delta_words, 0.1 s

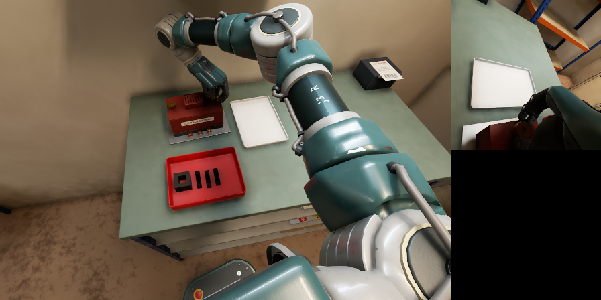R -34 485 519, -1 100 0, 92 1 -40, 24, tips 13 25 124, 23 64 125, 6 64 125, -10 43 55, -22 42 50. Base. Head -24 57. Camera 603, 0 84 54, 100 0 0

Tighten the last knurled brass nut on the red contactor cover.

R near 1 ccw 26 open 5t500497499i500506500m500506500r500499500l500500500
